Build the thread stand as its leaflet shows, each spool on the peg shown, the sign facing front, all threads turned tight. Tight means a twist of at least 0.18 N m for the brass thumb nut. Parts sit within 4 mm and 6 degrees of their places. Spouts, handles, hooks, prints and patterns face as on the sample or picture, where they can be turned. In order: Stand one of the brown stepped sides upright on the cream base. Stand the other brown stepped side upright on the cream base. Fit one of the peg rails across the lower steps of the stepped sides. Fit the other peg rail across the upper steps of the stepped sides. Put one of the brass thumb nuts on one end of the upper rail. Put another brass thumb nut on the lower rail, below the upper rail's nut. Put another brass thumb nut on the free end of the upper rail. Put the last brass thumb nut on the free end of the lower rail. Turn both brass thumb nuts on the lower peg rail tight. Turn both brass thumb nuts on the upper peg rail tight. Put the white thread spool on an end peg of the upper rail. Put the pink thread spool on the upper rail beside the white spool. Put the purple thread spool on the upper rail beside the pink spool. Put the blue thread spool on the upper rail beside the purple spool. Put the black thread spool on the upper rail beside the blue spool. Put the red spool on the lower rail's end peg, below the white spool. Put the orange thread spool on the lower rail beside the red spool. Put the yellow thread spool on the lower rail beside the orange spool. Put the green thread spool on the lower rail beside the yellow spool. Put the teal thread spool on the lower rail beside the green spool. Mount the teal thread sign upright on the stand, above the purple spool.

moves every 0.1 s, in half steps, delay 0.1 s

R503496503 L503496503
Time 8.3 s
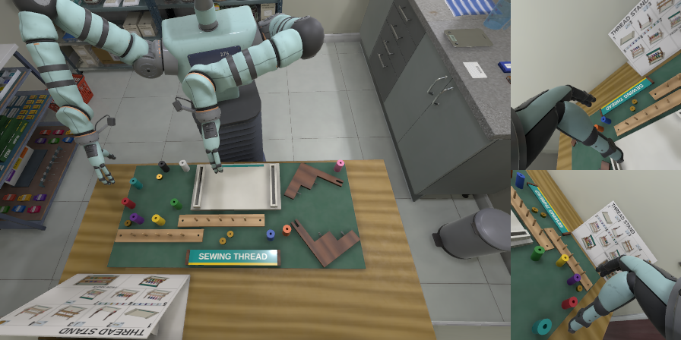C561 R365669346500600500521500402081t513490603i518589604m503590605e353570417 L462641341500600500479500598081t513510603i518411604m503411605e525588394

R500494503
R497488503496502501500
R494480503491506503500
R494474506491508503500e468512539
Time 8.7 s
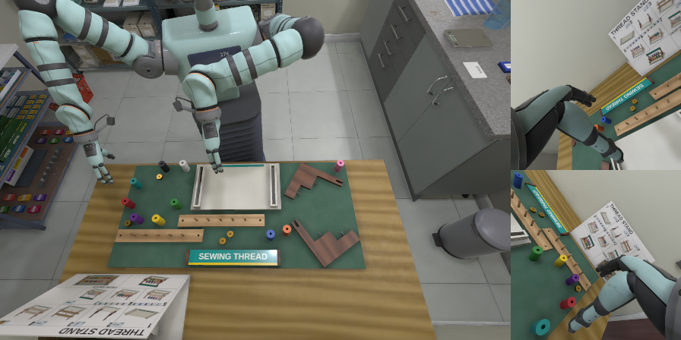C561 R364667346500600498520498402081t513490603i518589604m503590605e353570418 L462641341500600500479500598081t513510603i518411604m503411605e526588394

R498472513493508501500e461518546
R507476521496506501500e455526548 L501498504
R518482527501502501500e454534541
R528490529507496499500e458538532
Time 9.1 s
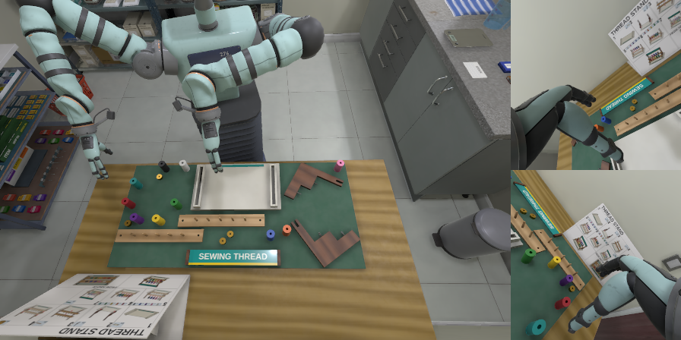C561 R364662349498600494515494401081t513490603i518589604m503590605e344574429 L462641341500600500479500598081t513510603i518411604m503411605e526588394

R533496529509492497500e464536520
R531498523509492497500e473530512
R521496516506494500500e483520505
R510496510503496500500
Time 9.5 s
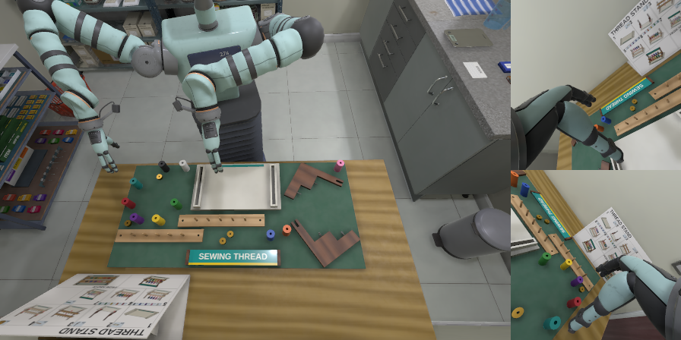C561 R370662354500600499520499402081t513490603i518589604m503590605e337581434 L462641341500600500479500598081t513510603i518411604m503411605e526588394

hold
hold
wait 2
R503496503
R504494504
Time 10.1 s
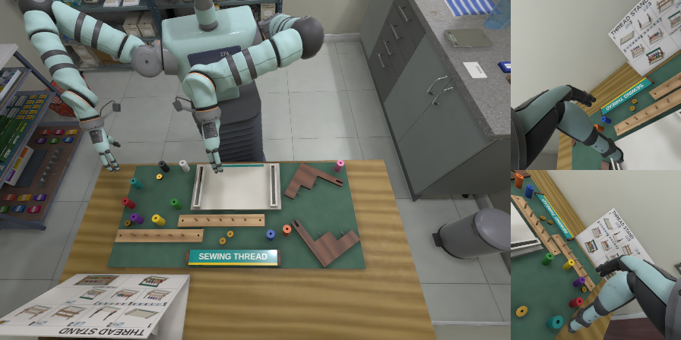C561 R371662355500600500521500402081t513490603i518589604m503590605e336582435 L462641341500600500479500598081t513510603i518411604m503411605e526588394

hold
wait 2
Lm500503500
Li498500500m500520498
Li496500500m500543483
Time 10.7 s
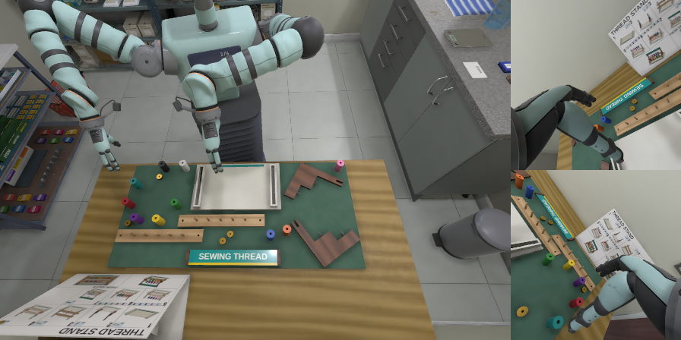C561 R371661355500600500521500402081t513490603i518589604m503590605e336582435 L462641341500600500479500598081t513510603i518411604m503411605e526588394

Li496500500m501547463
Li497500500m502531463
Lm502512476
hold
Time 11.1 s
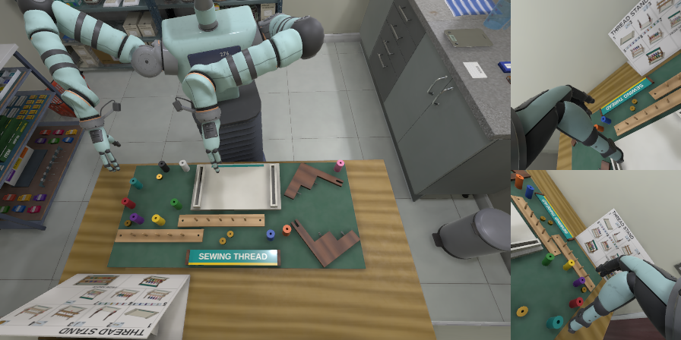C561 R371661355500600500521500402081t513490603i518589604m503590605e336582435 L462641341500600500479500598062t513510603i514411604m505461574e526588394

Lm500501495
Lt500499500i500501500
L515498505500502500500t500493501i500506501
L534500506500506500500t500488501i500512501
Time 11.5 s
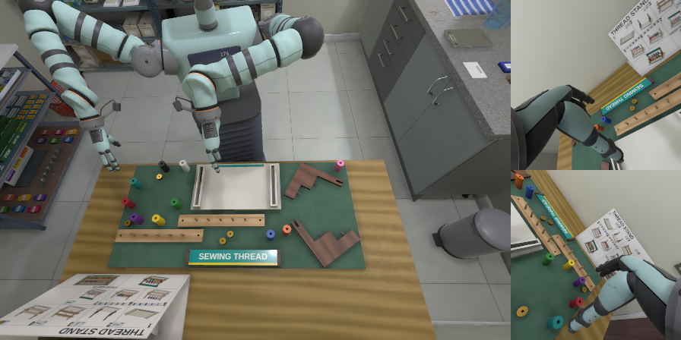C561 R371661355500600500521500402081t513490603i518589604m503590605e336582435 L462641341500600500479500598060t513510603i513412604m505463564e526588394

L556514510500510500500t500485501i500515501
L576532513500514500500t500493501i500505501
L587542516500516500500t500487500i500513500m500500498
L592548515500516500500t500497500i500503500m500500499
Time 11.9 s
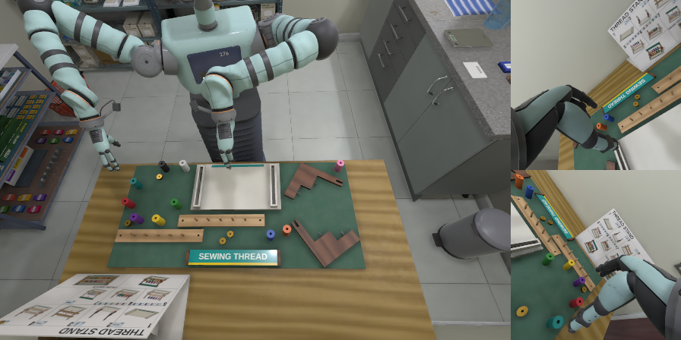C561 R371661355500600500521500402081t513490603i518589604m503590605e336582435 L473645342500600500486500599040t513497605i513425606m505463563e538592396

L592552515500516500500t500493500i500507500
L590552516500516500500t500501500i500498500m500500501
L590552516500516500500
L592554515500516500500
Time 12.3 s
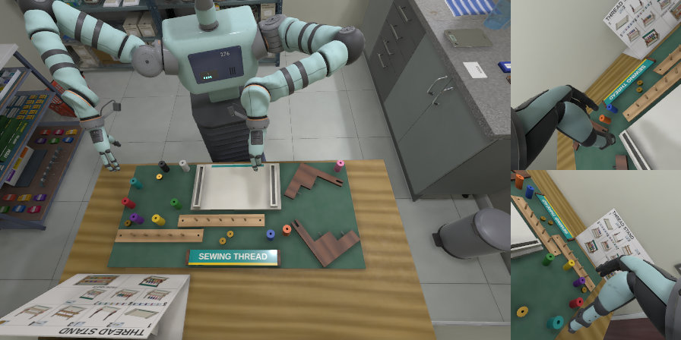C561 R371661355500600500521500402081t513490603i518589604m503590605e336582435 L493657345500600499499501600031t513491605i513431606m505463562e558603404

L592554515500516500500
L592554515501516499500
L592554515501516499500
L590552513500516500500
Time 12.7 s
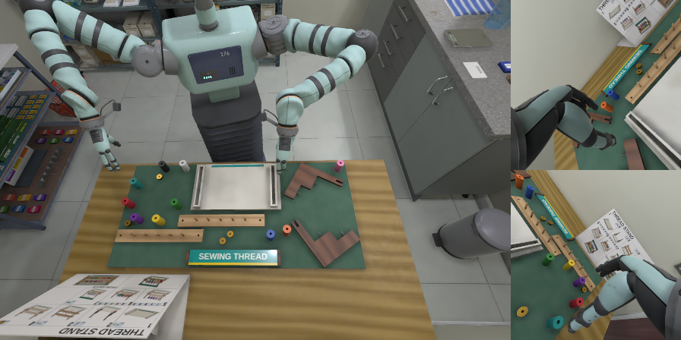C561 R371661355500600500521500402081t513490603i518589604m503590605e336582435 L513670348500600500511500599034t513492605i513429606m505463562e573613418

L589552515500516500500
L589554515500516500500
L589554515500516500500
L590554513500516500500
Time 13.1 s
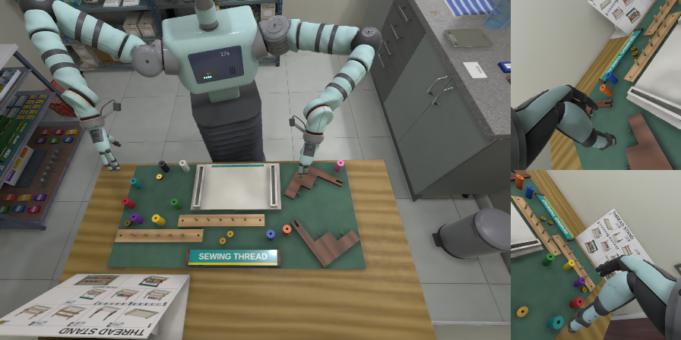C561 R371661355500600500521500402081t513490603i518589604m503590605e336582435 L533682351500600500524500597034t513492605i513429606m505463562e581618431

L590554513500518500500
L589554515499518499500
L589554515499516499500
L589554515499516499500
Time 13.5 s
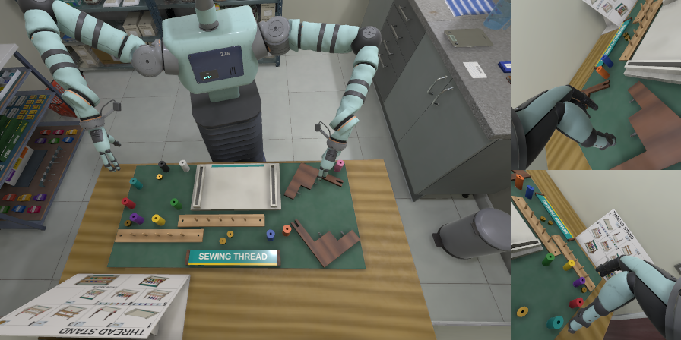C561 R371661355500600500521500402081t513490603i518589604m503590605e336582435 L553695353499600500536500593034t513492605i513429606m505463562e584622439

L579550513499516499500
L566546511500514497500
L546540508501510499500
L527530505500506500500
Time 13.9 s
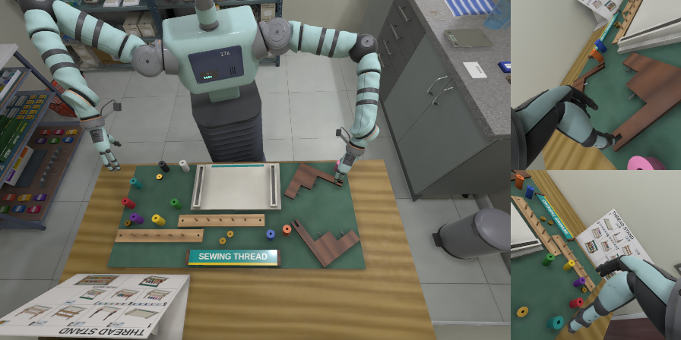C561 R372661355500600500521500402081t513490603i518589604m503590605e336582435 L571707356500600500546500589034t513492605i513429606m505463562e585632441

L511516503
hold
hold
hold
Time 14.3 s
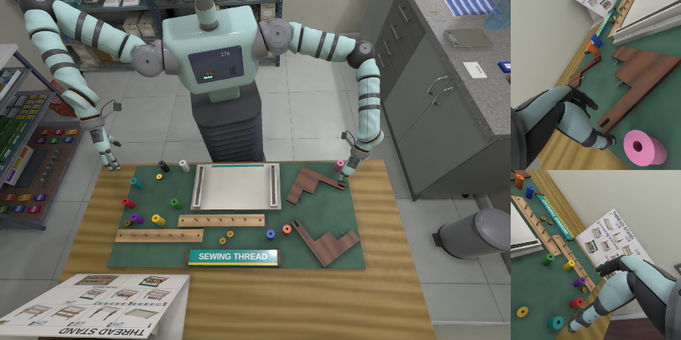C561 R372661355500600500521500402081t513490603i518589604m503590605e336582435 L575712356499600500548500588034t513492605i513429606m505463562e585636441

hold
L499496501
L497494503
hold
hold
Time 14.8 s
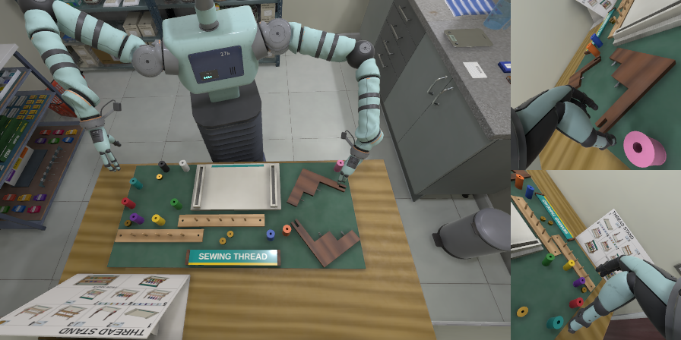C561 R372661355500600500521500402081t513490603i518589604m503590605e336582435 L575711357500600500548500588034t513492605i513429606m505463562e585636441

hold
B500501500
B502507498
B504517494
B506527491
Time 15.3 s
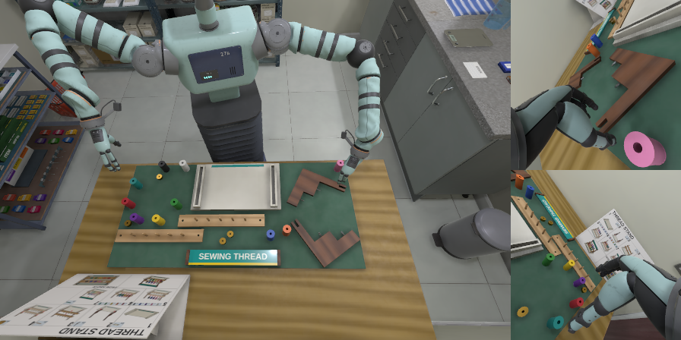C561 R372662355500600500521500402081t513490603i518589604m503590605e337582435 L575711356500600500549500587034t513492605i513429606m505463562e586635441

B508535489
B510543486
B511551484
B512556482
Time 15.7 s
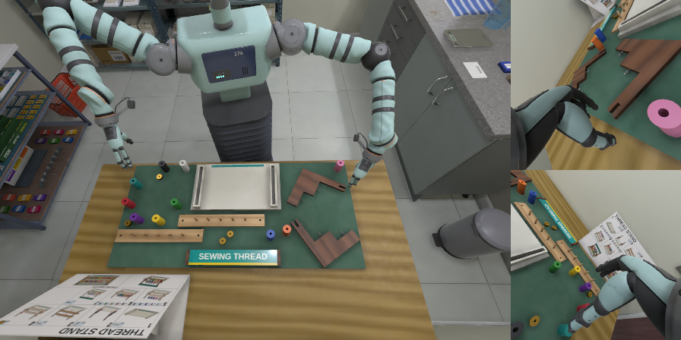C561 R384661358500600500518500402081t513490603i518589604m503590605e352582439 L587711352500600500552500586034t513492605i513429606m505463562e600636436

B514560480
B515563479
B515565479
B515564479
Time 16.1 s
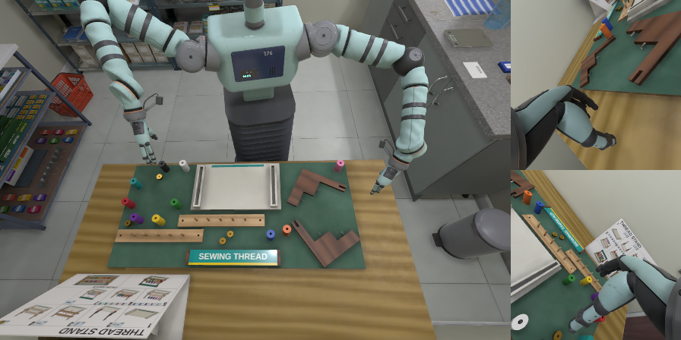C561 R405661362500600500512500401081t513490603i518589604m503590605e378582444 L608711344500600500557500582034t513492605i513429606m505463562e626635426

B515563480
B514560481
B512555482
B511549484
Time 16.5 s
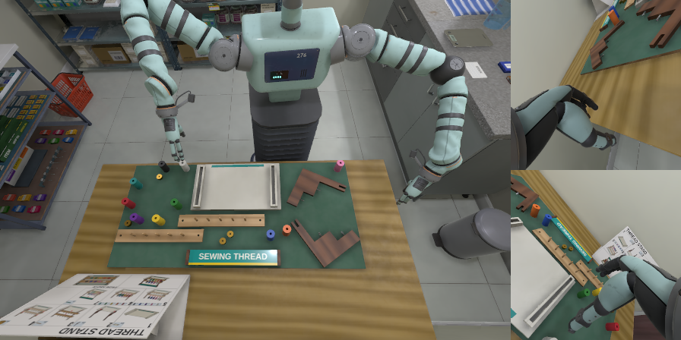C561 R429661364500600500506500400081t513490603i518589604m503590605e406582448 L630712333499600500562500579034t513492605i513429606m505463562e652636415

B509542487
B507534489
B506525492
B504515495
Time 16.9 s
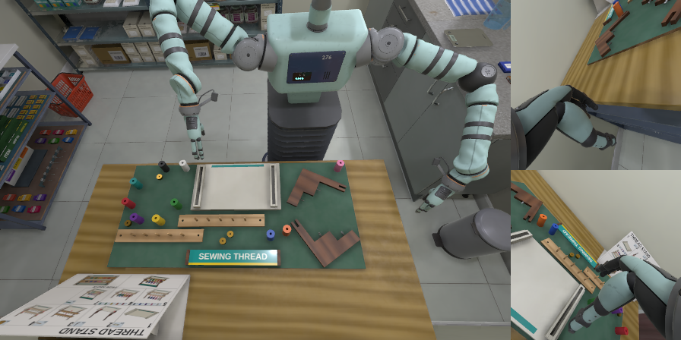C561 R445661365500600500501500400081t513490603i518589604m503590605e425582450 L644712325499600500565500576034t513492605i513429606m505463562e670635406

B501506498
hold
hold
hold
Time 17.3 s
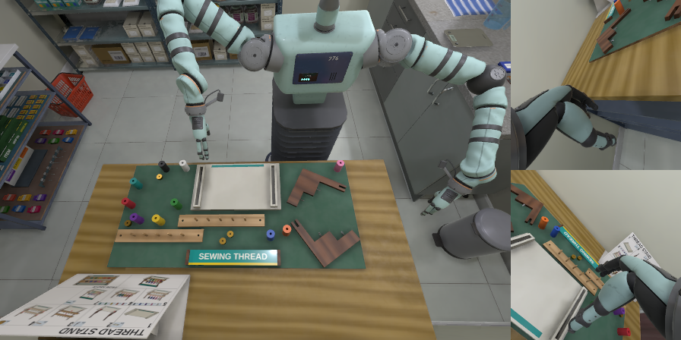C561 R448661365500600500500500400081t513490603i518589604m503590605e430582451 L647711323500600500566500575034t513492605i513429606m505463562e674635404

hold
hold
hold
hold
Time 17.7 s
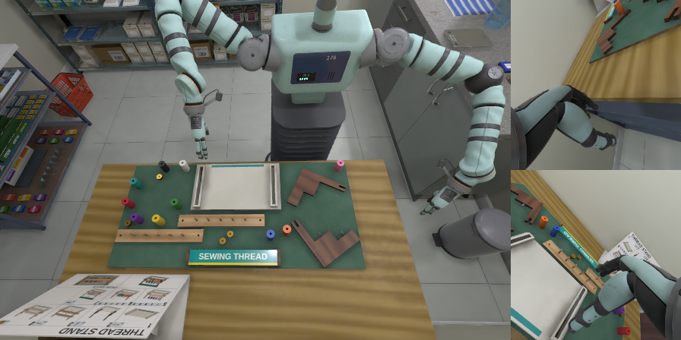C561 R447661365500600500500500400081t513490603i518589604m503590605e429582450 L646711324500600500566500575034t513492605i513429606m505463562e674636404

hold
hold
hold
Ri499500500m500494500
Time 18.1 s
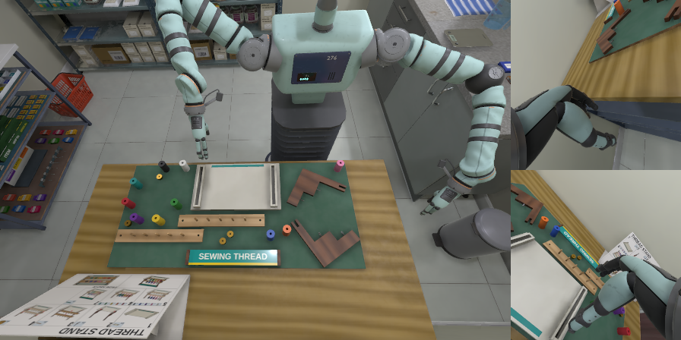C561 R447661365500600500500500400081t513490603i518589604m503590605e429582450 L646711324500600500566500575034t513492605i513429606m505463562e674635404

Ri497500500m500472495
Ri496500500m501453477
Ri496500500m502456463
Rm502475466
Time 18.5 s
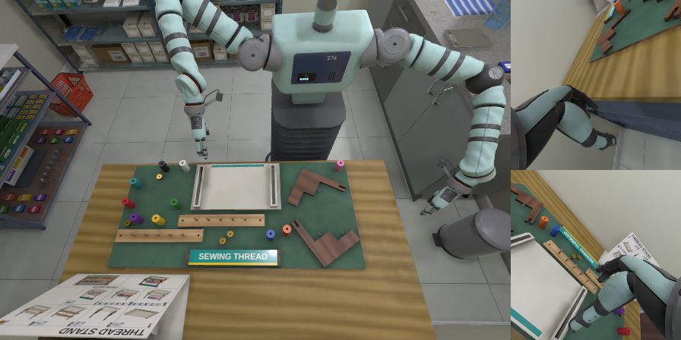C561 R447661365500600500500500400073t513490603i515589604m503562600e429582450 L646711324500600500566500575034t513492605i513429606m505463562e674635404

Rm501492480
Rm500498493
Rm500499495
R501498501500498500500t500502501i500497501
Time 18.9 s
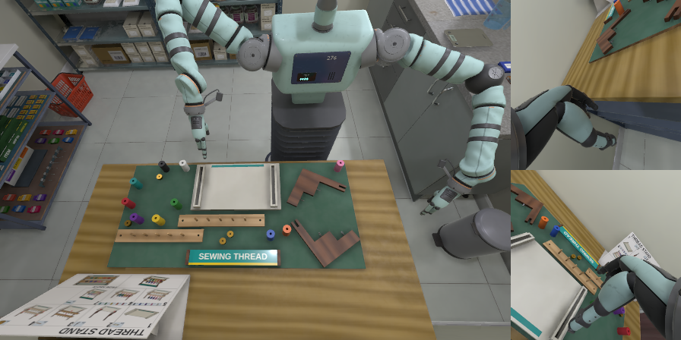C561 R447661365500600500500500400060t513489603i513588604m505537566e429582450 L646711324500600500566500575034t513492605i513429606m505463562e674635404

R517496500500490500500t500508501i500492501
R534494498500480500500t500512501i500488501
R554504496500468500500t500512501i500489500
R574516493500456500500
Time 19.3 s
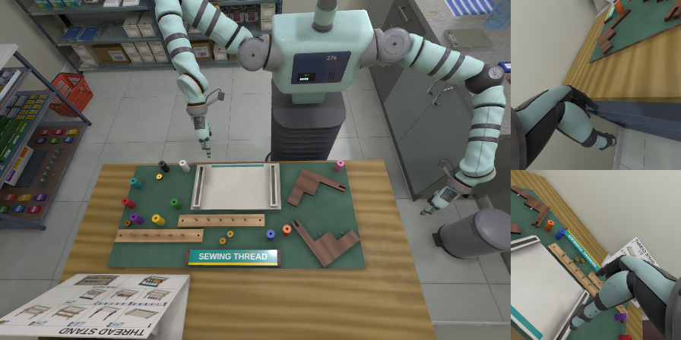C561 R451661364500600500508500400051t513495604i513580607m505536563e428583450 L646711324500600500566500575034t513492605i513429606m505463562e674635404

R586526492499448499500t500506499i500501499
R592530492499444499500t500503498i500498499
R594532491500444500500t500498500i500495500
R594532491500444500500t500510500i501482498m500500498
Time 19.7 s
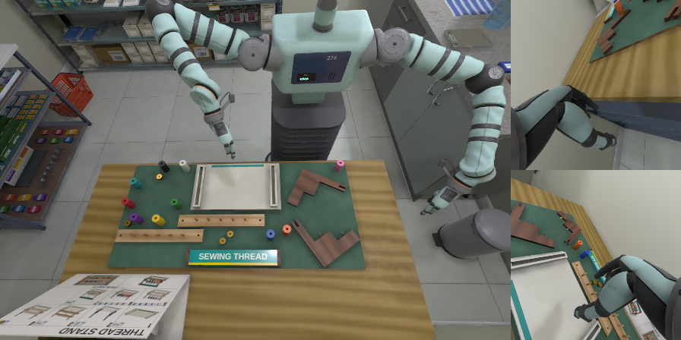C561 R470666362500600500545500411037t513505605i513574605m505536563e420596439 L646711324500600500566500575034t513492605i513429606m505463562e674635404

R595534492500442497500t500501500i500498500m501500500
R596534491500442497500t500514499i500490499m500500499e500620398
R596534491499444499500t500498500i499509501m500500501e521608397
R598534492500444500500e536592396
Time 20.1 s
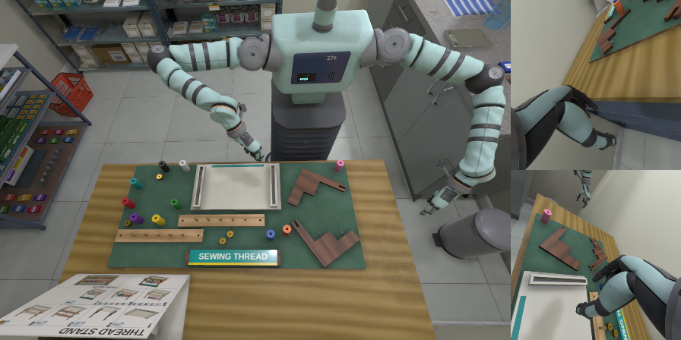C561 R490675360500600500579500438028t513510605i513564605m505536562e415622418 L646711324500600500566500575034t513492605i513429606m505463562e674635404

R598536492500444500500e550582399
R596534491499444499500e563576407
R595532492499444499500e576570414
R594534494499444499500e585558418
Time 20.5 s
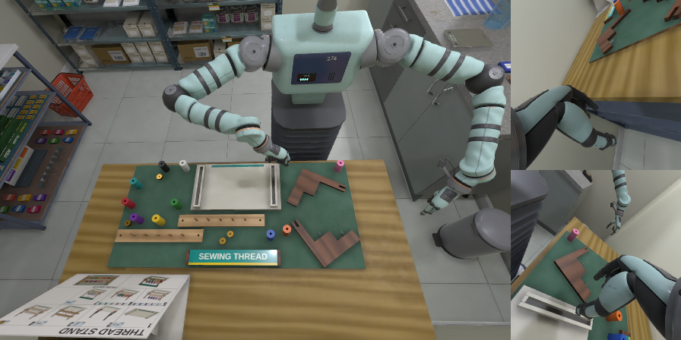C561 R512683357500600500597500477033t513508605i512571606m505536562e426641396 L646711323500600500566500575034t513492605i513429606m505463562e674635404

R595534492499444499500
R595534492500444500500
R594534491500444500500
R594534491499444499500
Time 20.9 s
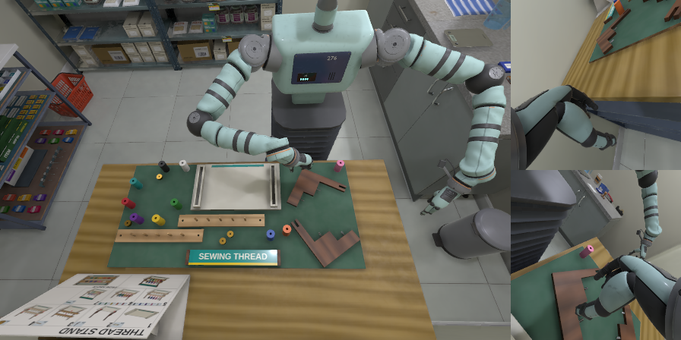C561 R534691355499600501598500521034t513508605i512571606m505536562e446652378 L646711324500600500566500575034t513492605i513429606m505463562e674635404

R594534494499444499500
R592534492499444499500
R592534489499446499500
R589534492499448499500
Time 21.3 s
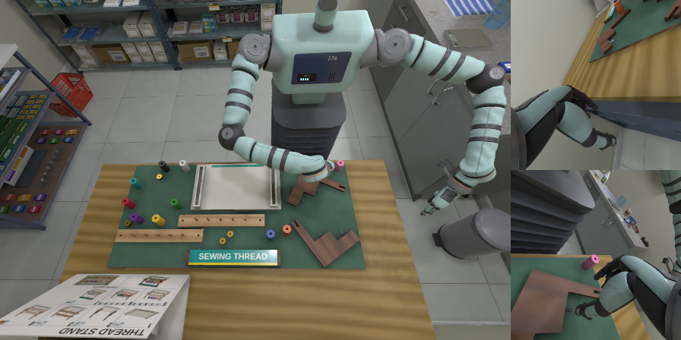C561 R555700352500600501579500561034t513508605i512571606m505536562e474656368 L647711324500600500566500575034t513492605i513429606m505463562e674635404

R579532493496452498500
R564530494496460498500
R541526497497474500500
R523522498499486499500
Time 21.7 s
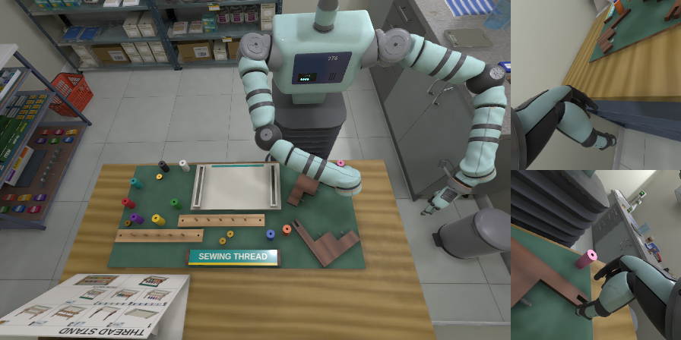C561 R573708350500600501551500586034t513508605i512571606m505536562e504656368 L647711324500600500566500575034t513492605i513429606m505463562e674635404

R508512500499494499500
hold
hold
hold
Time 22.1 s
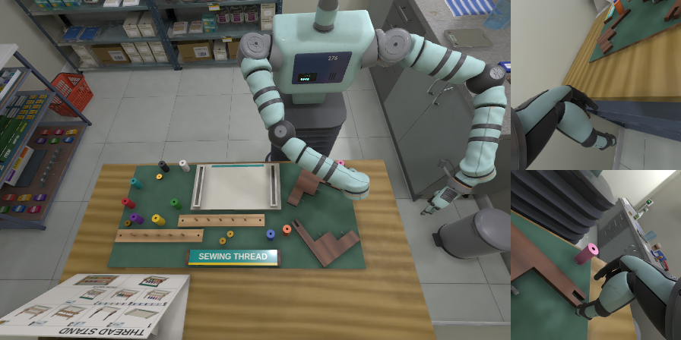C561 R577711350500600500545500589034t513508605i512571606m505536562e512656371 L647711324500600500566500575034t513492605i513429606m505463562e674635404

hold
hold
R494496503
hold
R494498503
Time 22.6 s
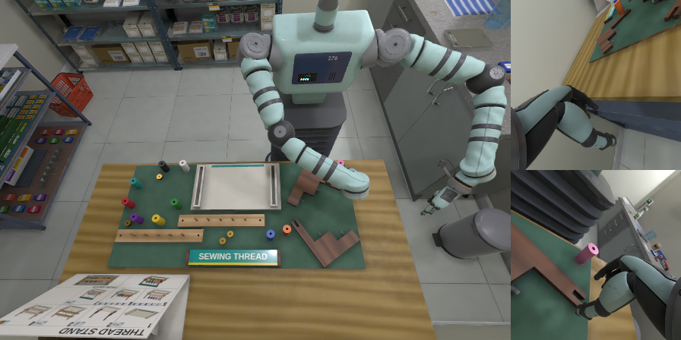C561 R576711350500600500546500589034t513508605i512571606m505536562e511656371 L647711324500600500566500575034t513492605i513429606m505463562e674635404

hold
hold
hold
R501516504t500503500i500496500
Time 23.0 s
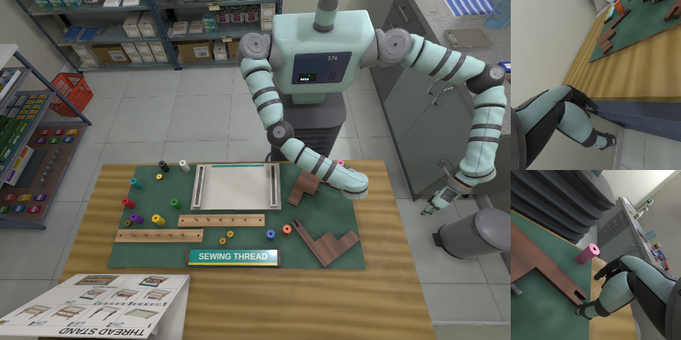C561 R576711350500600500546500589034t513508605i512571606m505536562e511656370 L647711324500600500566500575034t513492605i513429606m505463562e674635404

R504536504t500508500i500490500e528500512
R504538504t500509500i500489500e529496511
R501532501t500509499i500488499e527498511
R499520501t500511499i500493499e521500508
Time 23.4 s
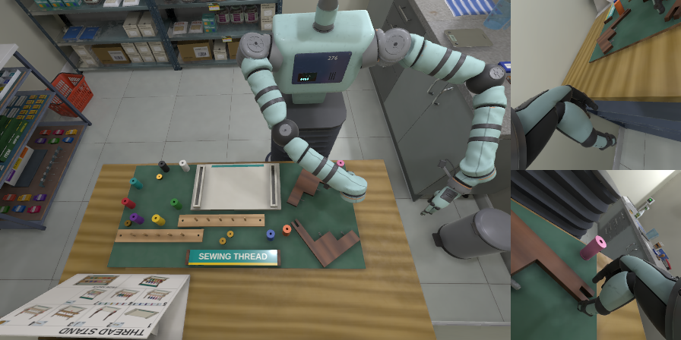C561 R577719350500600500546500589022t513515605i513562606m505536562e515656372 L647711324500600500566500575034t513492605i513429606m505463562e674635404

R497508503t500507500i500494500e513498505
R496502504t500499500i500499500e508496503
Rt500503499i501493499m500500499e508496503
Rt501509497i502488496m500500497
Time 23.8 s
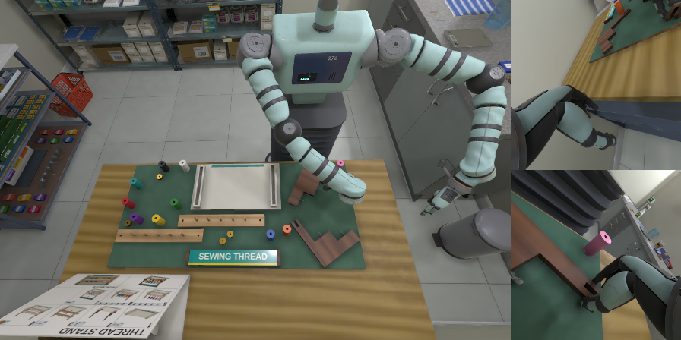C561 R577722350500600500546500589016t513519605i512558606m505536562e517656373 L647711324500600500566500575034t513492605i513429606m505463562e674635404

Rt501514496i502485495
Ri502487496m500500497
Rt501515496i502486496m500500497
R497494503
R497484503m500500497
